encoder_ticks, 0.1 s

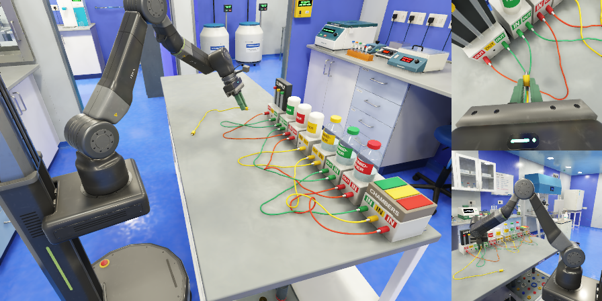R joints -26 46 77 -34 54 92, 666 128 100, 32 -34 -89, -72 -69 1, 13. Torso joints 469. Base. Camera 125 -812 547, 37 77 -53, 90 -44 -2
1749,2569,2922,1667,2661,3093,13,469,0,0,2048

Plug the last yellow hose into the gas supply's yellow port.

1787,2582,2899,1690,2552,2861,0,469,0,0,2048
